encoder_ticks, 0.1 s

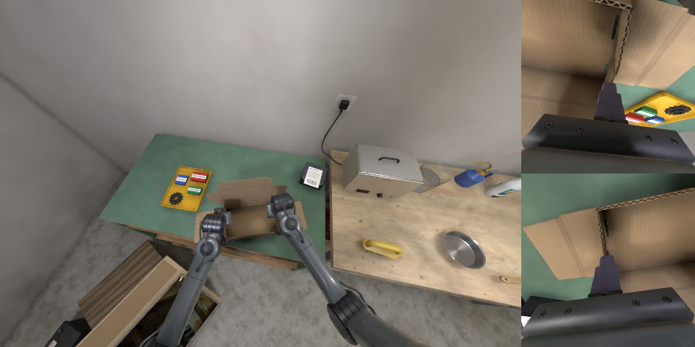R joints 6 1 -23 93 15 -92 9, 470 -119 80, 12 0 -99, 2 100 0, 0. L joints 2 7 -27 96 14 -70 13, 504 125 76, 44 -1 -90, 2 100 0, 0. Torso joints 697. Base. Camera 227 -10 875, 51 -8 -86, -15 -99 0
2118,2058,1789,3105,2223,1004,2148,0,2074,2125,1743,3136,2204,1246,2198,0,697,0,0,2048

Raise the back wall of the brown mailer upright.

2130,2046,1800,3063,2218,1028,2142,0,2076,2122,1747,3123,2200,1253,2198,0,696,0,0,2048
